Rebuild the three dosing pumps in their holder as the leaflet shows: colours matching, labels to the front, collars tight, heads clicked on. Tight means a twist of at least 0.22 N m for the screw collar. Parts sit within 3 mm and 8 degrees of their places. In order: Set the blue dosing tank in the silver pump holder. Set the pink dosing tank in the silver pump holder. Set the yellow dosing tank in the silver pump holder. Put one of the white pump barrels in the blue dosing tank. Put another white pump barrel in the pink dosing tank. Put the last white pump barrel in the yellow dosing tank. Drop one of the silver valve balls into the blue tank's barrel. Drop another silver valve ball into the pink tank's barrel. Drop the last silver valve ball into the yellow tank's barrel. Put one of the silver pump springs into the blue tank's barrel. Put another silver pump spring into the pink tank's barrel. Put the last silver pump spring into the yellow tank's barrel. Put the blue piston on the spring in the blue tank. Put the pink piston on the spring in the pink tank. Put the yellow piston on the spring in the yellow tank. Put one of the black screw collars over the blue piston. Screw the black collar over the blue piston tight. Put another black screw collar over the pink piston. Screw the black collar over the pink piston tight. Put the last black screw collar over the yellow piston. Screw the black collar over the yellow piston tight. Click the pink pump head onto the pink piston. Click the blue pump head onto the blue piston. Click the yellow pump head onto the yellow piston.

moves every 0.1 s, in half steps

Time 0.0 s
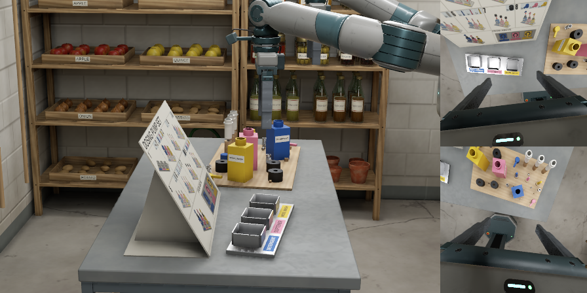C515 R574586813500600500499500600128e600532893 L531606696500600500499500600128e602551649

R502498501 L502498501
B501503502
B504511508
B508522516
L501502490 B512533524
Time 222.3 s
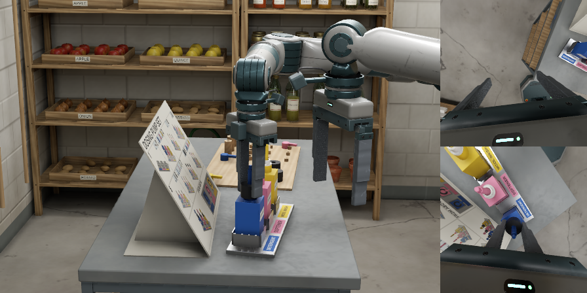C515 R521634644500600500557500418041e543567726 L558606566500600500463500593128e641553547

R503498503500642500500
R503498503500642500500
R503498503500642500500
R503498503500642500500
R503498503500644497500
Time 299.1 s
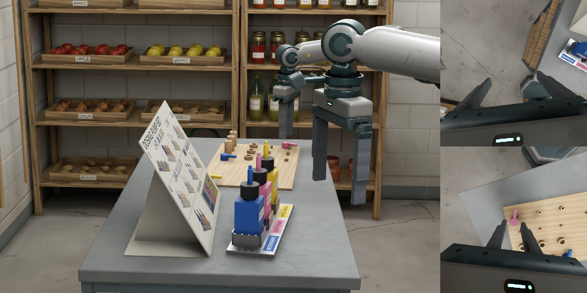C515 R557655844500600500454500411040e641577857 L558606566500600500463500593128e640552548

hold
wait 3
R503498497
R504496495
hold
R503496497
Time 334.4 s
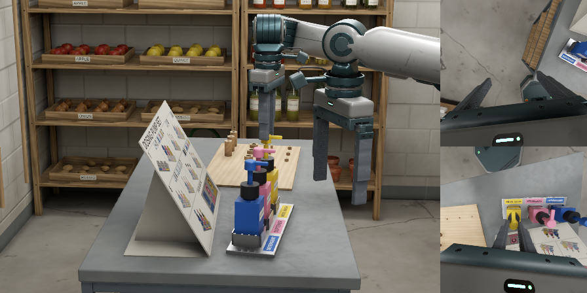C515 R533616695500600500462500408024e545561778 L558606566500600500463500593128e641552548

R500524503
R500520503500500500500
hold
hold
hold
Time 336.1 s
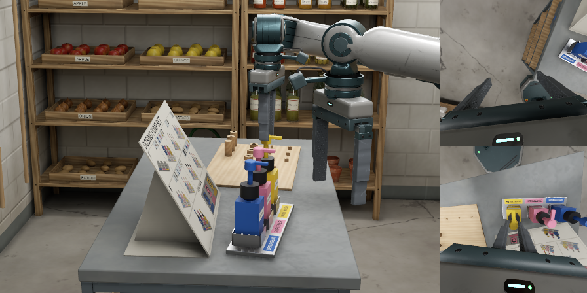C515 R532616695500600500462500408024e545560778 L558606566500600500463500593128e641552547

R502502501500500500515
hold
hold
hold
R502496501
R502484501
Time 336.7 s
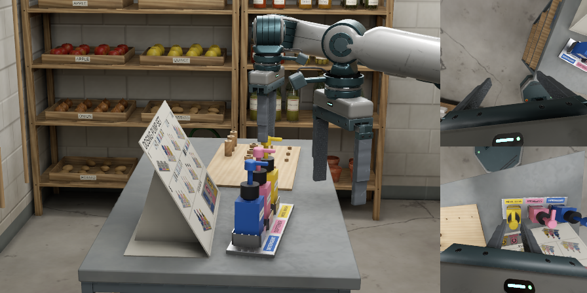C515 R532617695500600500462500408039e545560778 L558606566500600500463500593128e641552547

R503466503
R502436507
R503412515500500500540
R501402540500500500540e516452521
R500408562500500500540e528440547
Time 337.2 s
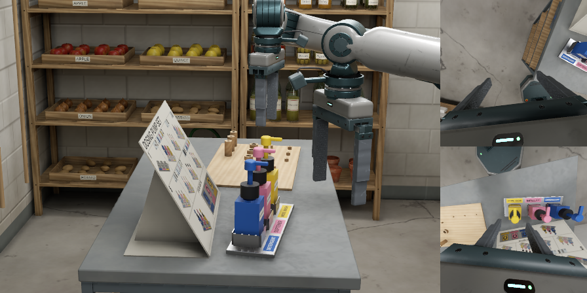C515 R532606696500600500462500408068e547554779 L558606566500600500463500593128e641552547

R500426578500500500540e534446559
R500442578500500500535e531466560
R501460564
R501474543
R502486523
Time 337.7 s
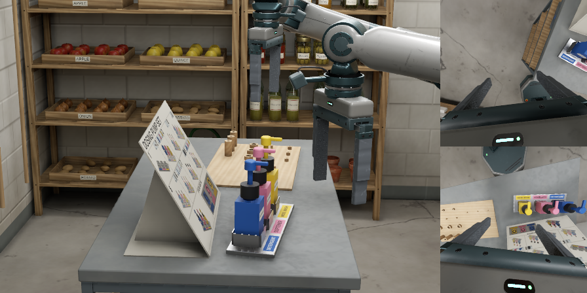C515 R532592711500600500462500408128e553547791 L558606566500600500463500593128e641552547

hold
hold
R503498503
hold
hold
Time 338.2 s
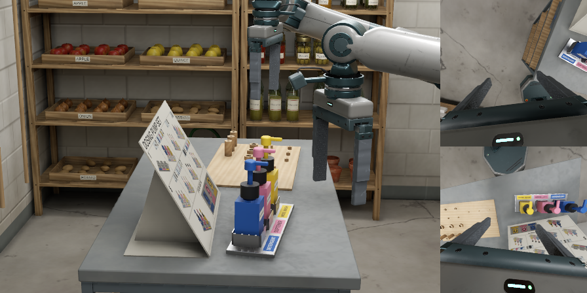C515 R532592712500600500462500408128e553547792 L558606566500600500463500593128e641552547

hold
hold
hold
hold
hold
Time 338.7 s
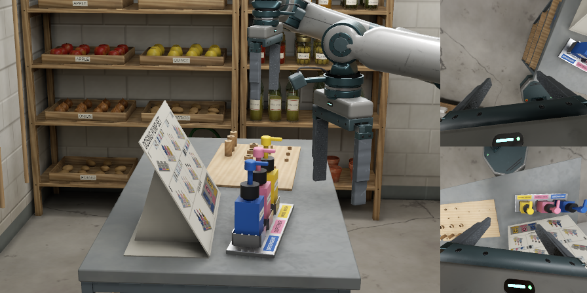C515 R532592712500600500462500408128e553547792 L558606566500600500463500593128e641552547

done
